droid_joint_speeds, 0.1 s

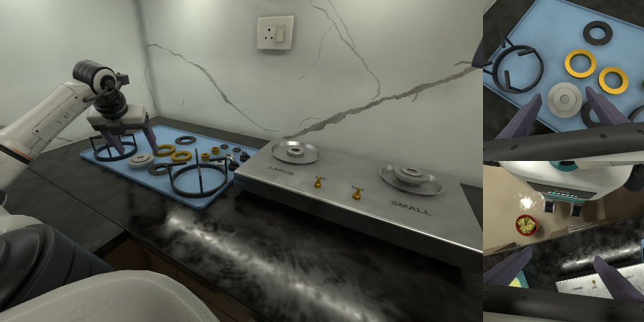R joints 159 -4 -111 52 -20 115 -120, 304 27 353, 0 0 -100, 0 100 0, 128. L joints 110 117 -79 96 -113 95 31, 226 757 60, 24 42 -88, 86 -51 0, 92. Torso joints 217. Base. Head 54 29. Camera 124 73 354, 52 71 -48, 81 -59 0

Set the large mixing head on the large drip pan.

[0.00, 0.01, 0.00, 0.01, 0.00, 0.00, 0.00, 0.00, -0.03, 0.11, -0.21, 0.08, 0.00, -0.23, 0.07, 0.28, 0.000, 0.000, 0.000, 0.00, 0.00, 0.00]
